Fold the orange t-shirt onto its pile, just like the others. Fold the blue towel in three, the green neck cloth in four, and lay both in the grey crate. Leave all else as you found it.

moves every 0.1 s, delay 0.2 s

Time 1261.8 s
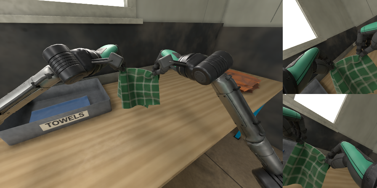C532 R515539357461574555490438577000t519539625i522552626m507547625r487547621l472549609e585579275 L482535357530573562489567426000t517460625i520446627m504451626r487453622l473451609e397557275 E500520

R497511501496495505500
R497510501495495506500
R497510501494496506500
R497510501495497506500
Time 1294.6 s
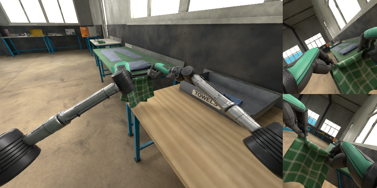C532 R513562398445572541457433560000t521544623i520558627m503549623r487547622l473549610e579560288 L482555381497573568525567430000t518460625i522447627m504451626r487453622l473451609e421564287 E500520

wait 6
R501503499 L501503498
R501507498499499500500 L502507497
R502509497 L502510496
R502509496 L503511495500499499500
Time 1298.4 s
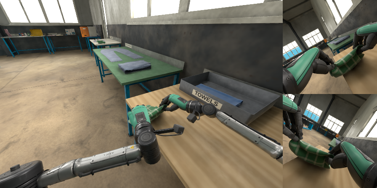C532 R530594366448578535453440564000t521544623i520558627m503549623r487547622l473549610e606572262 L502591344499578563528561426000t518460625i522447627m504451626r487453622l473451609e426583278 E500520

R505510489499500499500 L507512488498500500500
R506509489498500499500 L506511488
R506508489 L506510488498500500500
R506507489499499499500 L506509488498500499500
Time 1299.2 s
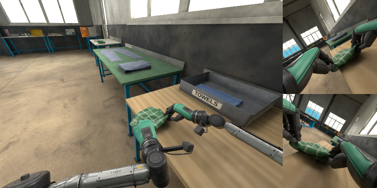C532 R535602357450581532451443566000t521544623i520558627m503549623r487547622l473549610e612572254 L508600334501580560529557423000t518460625i522447627m504451626r487453622l473451609e430589274 E500520

R506502490498500499500 L505505490498500500500
R505502491498500499500 L505505491
R504500492499500499500 L504505492499500499500
R503500493499500499500 L503504493498500499500
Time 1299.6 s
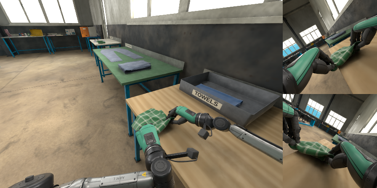C532 R537603352452582530450446568000t521544623i520558627m503549623r487547622l473549610e615570251 L510603329502582557529554421000t518460625i522447627m504451626r487453622l473451609e432590273 E500520

R503500496 L502502495
hold
hold
hold
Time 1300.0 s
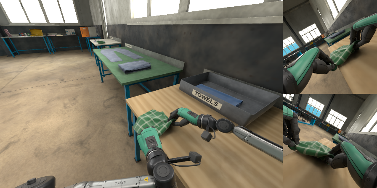C532 R538603350453583529450447569000t521544623i520558627m503549623r487547622l473549610e616568249 L511604327502583556529553420000t518460625i522447627m504451626r487453622l473451609e433591272 E500520

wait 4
R500499499t499529484i499475489m501495497r500501500l499501500 Lt499481493i498514495m500504498r500499500l499499500
Rt497514493i500486494m501503500r499508501l498507501 Lt498492496i499504498m500496499r500492501l499494501
R500499499t495492500i500502498m500513501r500513501l499515501 L500499499t497507499i499491500m500489499r499485501l498482501
Rt494481502i500510499m500517502r500516500l500517500 L500498499t497514499i499486499m500485500r500483500l500481500
R500498500t494479502i500511499m500516501r501510499l501511499 Lt498516500i499483499m500485500r501489499l501488499
R500498500501500500500t497486502r500509499l501508499 L500498499t499509500i500490499m500490501r501492499l501493499
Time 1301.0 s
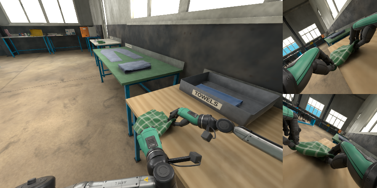C532 R538603350453583529450447569000t520543622i521559626m504554624r487555622l471557610e617568249 L511604327502583556529553420000t517461624i522446627m504446625r487445623l471443610e433591272 E500520

Rt499496500i500502500m500503500r500506500 L500498499500500501500
R499499499 Lr500497500
L500499500
R500499499 L500499499
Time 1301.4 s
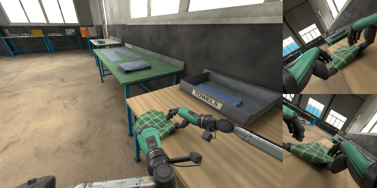C532 R538602350453583530450447568031t514524625i521569625m504570625r487568621l472570609e617568249 L511604327502583556529553420029t515475624i521431625m504431625r488432622l472429609e433591272 E500520

hold
hold
hold
R502498496t500495500i500505500m500504500r500505500l500505500 L502497496501500500500t500505500i500495500m500495500r500495500l500495500
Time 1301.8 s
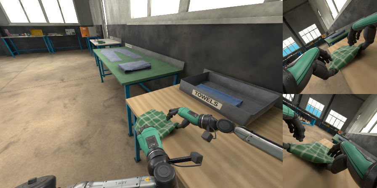C532 R538602349453583530450447568029t515525624i521569626m504569625r487569622l472571609e617567248 L511603327502583556529553420029t515476624i521431625m504431626r488431622l472429609e434591272 E500520

R504497491501500501500t500494500i500506500m500506500r500506500l500507500 L504495491502500500500t500506500i500494500m500494500r500494500l500494500
R505495488502500501500i500505500 L506492488503500501500r500495500
R506495488502500501500 L505491488503500501500
R506493488502500502500 L504489489503501501500
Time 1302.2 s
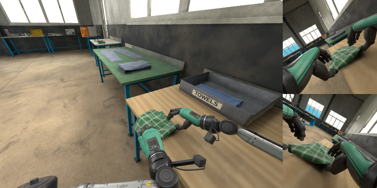C532 R539601347452582531450446568039t515520624i521574626m504574625r487574622l472577609e618566246 L513602324502582557529555421039t515480624i521426625m504426626r488426622l472424609e434591272 E500520

R505493487502501502500 L502488489503503501500
R506490486502502502500 L500484488504504501500
R506487485502503502500 L497482488505505502500e494503496
R506485485503504502500 L494482489505505502500e491507490
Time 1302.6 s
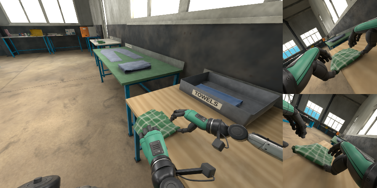C532 R542597341451580535453442567041t515519624i521575626m504575625r487575622l472578609e622562239 L514596319502578562525560424041t515481624i521425625m504425626r488425622l472423609e435591273 E500520

R506483486503504502500 L492483491504506501500e488508488
R504482488503504502500 L491485494504506501500e486507488
R501484490503504503500 L490488496504505501500e486506488
R497487494503504502500 L491491499503504501500e487502492
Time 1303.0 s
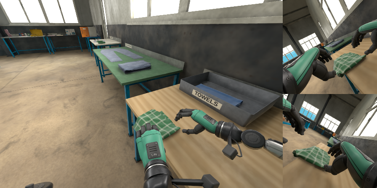C532 R545590335451577541459438567041t515519624i521575626m504575625r487575622l472578609e626552233 L511588315506574566517565426041t515481624i521425625m504425626r488425622l472423609e430594268 E500520

R497491497503505501500 L493493500502503501500
R499491500503506500500 L493493501502503501500
R497492499502507500500 L491493503502504500500
R494490498503508500500 L487492505502504501500
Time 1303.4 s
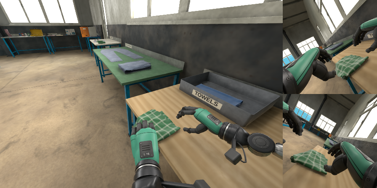C532 R544586334452574548465434567041t515519624i521575626m504575625r487575622l472578609e627547232 L508585315508572569513567427041t515481624i521425625m504425626r488425622l472423609e426595266 E500520

R492489497503509500500 L484490507503505501500
R490489498504509500500 L483490509503505501500
R487490499504509500500 L482492512503505501500
R485491500503509500500 L482493514503505501500e469482496
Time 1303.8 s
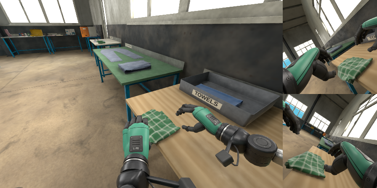C532 R542582333458572556473431568041t515519624i521575626m504575625r487575622l472578609e627545232 L502581317512570570507570429041t515481624i521425625m504425626r488425622l472423609e417591266 E500520

R484492501503509500500 L481494516503505501500e469480495
R484493502504509500500 L480494517503505501500e470481493
R483493503504508500500 L480495518503504500500e472482491
R482494504503507500500e489517523 L480495519503504500500
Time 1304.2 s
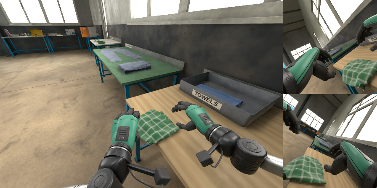C532 R536578334467569565482428567041t515519624i521575626m504575625r487575622l472578609e626550237 L495578324517567572500573432041t515481624i521425625m504425626r488425622l472423609e405584264 E500520

R482495504503507500500 L481497519502504501500
R483496505503507500500 L482499518502504501500
R484498505502506500500e484524519 L483499517502503501500
R485498506502505500500 L484499517502503500500
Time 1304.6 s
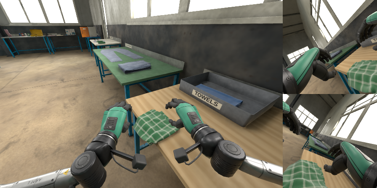C532 R528576336475565572491425565041t515519624i521575626m504575625r487575622l472578609e620560249 L486577333521564574495576435041t515481624i521425625m504425626r488425622l472423609e392574259 E500520

R489499504 L489499512
R495498502501502500500 L495499505
R499499500 L499499501
hold
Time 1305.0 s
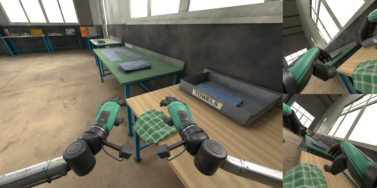C532 R524575338479564574494424564041t515519624i521575626m504575625r487575622l472578609e615566254 L481577338523563574493577436041t515481624i521425625m504425626r488425622l472423609e388571256 E500520

hold
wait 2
L501500499
hold
hold
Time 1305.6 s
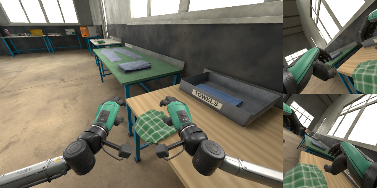C532 R523575338479564574494423564041t515519624i521575626m504575625r487575622l472578609e614567254 L481576338523563574493577437041t515481624i521425625m504425626r488425622l472423609e388571256 E500520

hold
B500501499
B500505495
L500500500 B500511490
B499517484
B499523478
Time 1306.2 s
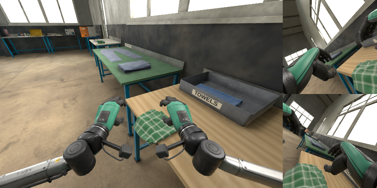C532 R523575338479564574495423564041t515519624i521575626m504575625r487575622l472578609e614567254 L481577338523563574493577436041t515481624i521425625m504425626r488425622l472423609e387571256 E500520

B500529472
B500534466
B500539461
B500543457
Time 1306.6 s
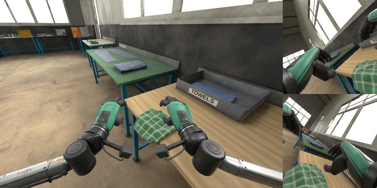C532 R523575338479564574494423564041t515519624i521575626m504575625r487575622l472578609e614567254 L481577338523563574493577437041t515481624i521425625m504425626r488425622l472423609e388571257 E500520

B500548453
B500552449
B501556446
B501558443
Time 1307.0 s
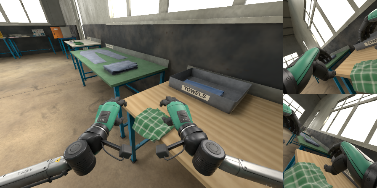C532 R523575338479564574494423564041t515519624i521575626m504575625r487575622l472578609e614567254 L481577338523563574493577437041t515481624i521425625m504425626r488425622l472423609e388571257 E500520

B501561440
B501563438
B501564437
B501565436
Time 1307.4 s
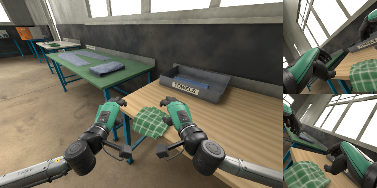C532 R523575338479564574494423564041t515519624i521575626m504575625r487575622l472578609e614567254 L481577338523563574493577437041t515481624i521425625m504425626r488425622l472423609e388571257 E500520

B501566436
B501565436
B502564437
B502563439
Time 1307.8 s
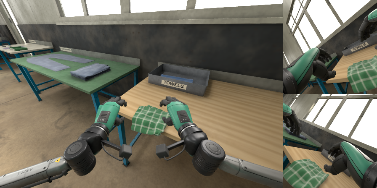C532 R524575338479564574494423564041t515519624i521575626m504575625r487575622l472578609e612567252 L481577338523563574493577437041t515481624i521425625m504425626r488425622l472423609e386571259 E500520

B501561440
B500558442
B500555446
B501552449
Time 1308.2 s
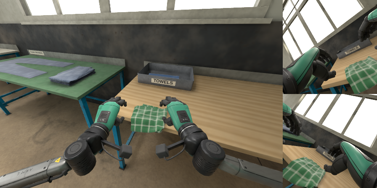C532 R524575338479564574494423564041t515519624i521575626m504575625r487575622l472578609e615567254 L481577338523563574493577436041t515481624i521425625m504425626r488425622l472423609e388571257 E500520

B501549453
B500544457
B500539461
B500534466
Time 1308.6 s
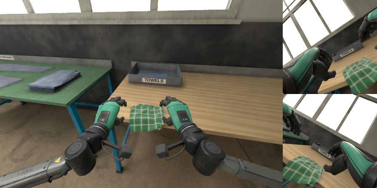C532 R524575338479564574494423564041t515519624i521575626m504575625r487575622l472578609e615567254 L481577338523563574493577437041t515481624i521425625m504425626r488425622l472423609e388571257 E500520

B499529472
B499523478
B500517483
B500512488
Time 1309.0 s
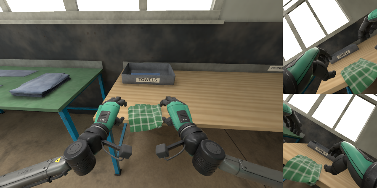C532 R524575338479564574494423564041t515519624i521575626m504575625r487575622l472578609e614567253 L481577338523563574493577436041t515481624i521425625m504425626r488425622l472423609e388571257 E500520

hold
hold
hold
hold
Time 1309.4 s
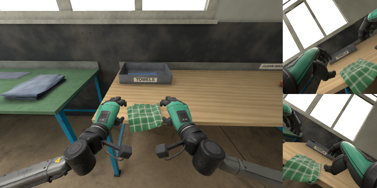C532 R524575338480564574494424564041t515519624i521575626m504575625r487575622l472578609e615567254 L481577338523563574493577436041t515481624i521425625m504425626r488425622l472423609e388571256 E500520

hold
R498505496502499501500t500499500i500501500r500501500 L498505498502500499500t500501500i500499500m500499500r500499500l501499500
R497511493505498502500t500497500i500503500m500503500r500503500l500502500 L497510496505501498500t500503500i500497500m500497500r500497500l501497500
R496515492507498502500 L496514494506502498500l500497500
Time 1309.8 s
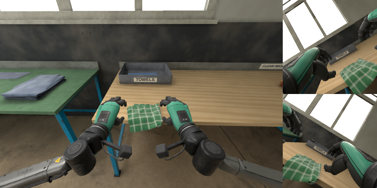C532 R523575338479564574494423564041t515519624i521575626m504575625r487575622l472578609e614567254 L481577338523563574493577436041t515481624i521425625m504425626r488425622l472423609e388571257 E500520

R495516491507498503500m500502500l500502500 L496515493507502498500
R494518491508497503500 L495517494508502498500
R494520491509496503500 L495518495508502497500
R493522492509496504500 L495519495509503497500
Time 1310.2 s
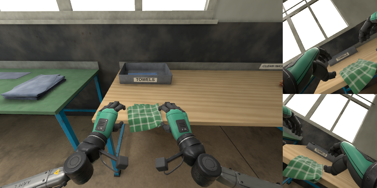C532 R522581335475556579496418557046t515516624i521578626m504578625r487578622l472580609e614571251 L480582336526556579494582443047t515484624i521422625m504422626r488422622l472420609e386573251 E500520

R493522493510497504500 L495521495510503497500
R492523494510496504500 L495522496510503497500
R492523495510496504500 L495521497510503496500e503507497
R491523496511495504500 L495520498510503497500e505507500
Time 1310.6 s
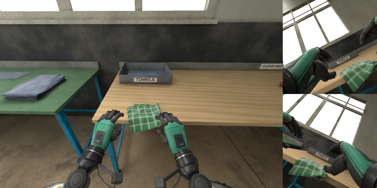C532 R519589332469543585497411545047t515516624i521578626m504578625r487578622l472580609e612577248 L478590334532544584496589455047t515484624i521422625m504422626r488422622l472420609e386576246 E500520

R491522499511495504500 L496520499510503497500e507508501
R491522501510494502500 L496520500510504498500
R491522502509493501500 L496520501510505499500
R491521503509492501500 L496519502509505499500
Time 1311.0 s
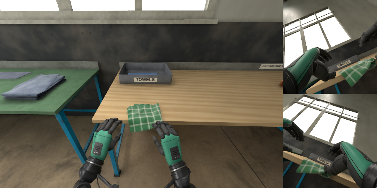C532 R515599331461527588501404529047t515516624i521578626m504578625r487578622l472580609e607583248 L476598333537529588499595469047t515484624i521422625m504422626r488422622l472420609e388579245 E500520

R491520505509492501500 L497518503509505499500
R491519506508493501500 L497516504509505499500
R491518507507494500500 L498516505508505499500
R492515507507494500500 L497514505507504499500
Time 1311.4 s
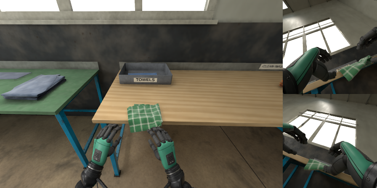C532 R511608332451514586500401515047t515516624i521578626m504578625r487578622l472580609e600588252 L474606334544515588499599484047t515484624i521422625m504422626r488422622l472420609e392583247 E500520

R493514508507495501500 L498512505506503499500
R494512508506496501500 L498511505506503499500
R495510507504496500500 L499509504505503500500
R497505504 L500505502
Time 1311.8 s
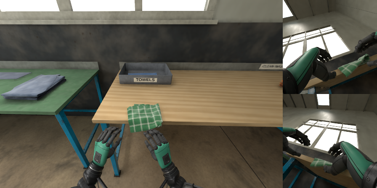C532 R507615336444503583500400504047t515516624i521578626m504578625r487578622l472580609e591592257 L474612336550504586500600495047t515484624i521422625m504422626r488422622l472420609e397587251 E500520

R499501501
R500500499500500500500
hold
R500500500
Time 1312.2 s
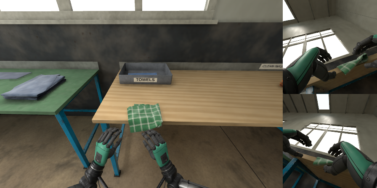C532 R505617337441500581500400500047t515516624i521578626m504578625r487578622l472580609e587593259 L474615337553500585500600500047t515484624i521422625m504422626r488422622l472420609e400588253 E500520

hold
hold
R499499503
R497499506
R495499509e493499508
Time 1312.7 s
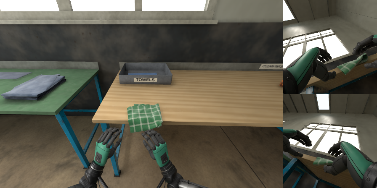C532 R505617337441500580500400500047t515516624i521578626m504578625r487578622l472580609e587593259 L474615337553501585500600500047t515484624i521422625m504422626r488422622l472420609e400588253 E500520

R494499510
R494499511501501499500
R494498512
R494498513500500500500
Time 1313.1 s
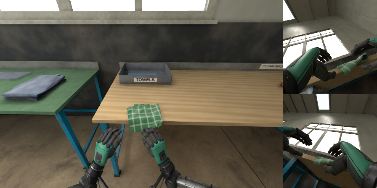C532 R503617341441500581500400500047t515516624i521578626m504578625r487578622l472580609e583593262 L474615337553501585500600499047t515484624i521422625m504422626r488422622l472420609e400588252 E500520

R495499513
R495499512
R495499511
R496499509
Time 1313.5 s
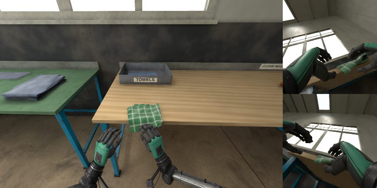C532 R501616346441500581500400499047t515516624i521578626m504578625r487578622l472580609e580593264 L474615337553501585500600500047t515484624i521422625m504422626r488422622l472420609e400588253 E500520

R497499508
hold
hold
hold
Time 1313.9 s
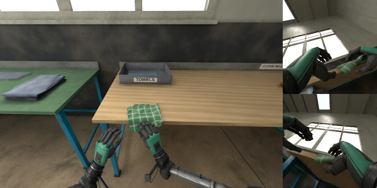C532 R499616351441500581500400500047t515516624i521578626m504578625r487578622l472580609e576593267 L474615337553501585500600500047t515484624i521422625m504422626r488422622l472420609e400588253 E500520

hold
R500498499t500503500i500497500m500497500r500497500l500498500
R500497498t500505500i500494500m500495500r500495500l500496500
R500496498m500495500r500495500l500496500
R500496498t500504500i500494500m500495500r500495500l500496500
